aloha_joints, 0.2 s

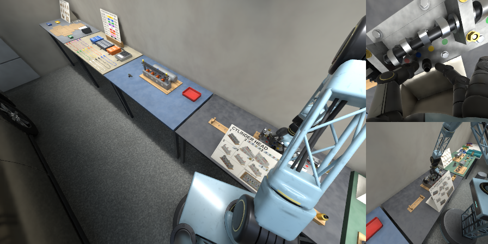R joints 5 38 -21 121 25 27 96, 561 -213 134, -3 -1 -100, -78 -63 3, 39, tips 0 -32 176, 30 122 159, 0 30 178, -30 122 159. Torso joints 637. Base. Camera 9 228 937, 54 20 -82, 35 -94 0
[0.092, 0.656, -0.359, 2.107, 0.435, 0.474, 1.683, 0.25, 0.000, -0.032, 0.176, 0.030, 0.122, 0.159, 0.000, 0.030, 0.178, -0.030, 0.122, 0.159, 0.637, 0.000, 0.000, 0.000]

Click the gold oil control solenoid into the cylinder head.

[0.071, 0.595, -0.387, 2.111, 0.385, 0.529, 1.723, 0.31, 0.000, -0.037, 0.176, 0.030, 0.125, 0.156, 0.000, 0.034, 0.178, -0.030, 0.125, 0.156, 0.636, 0.000, 0.000, 0.000]
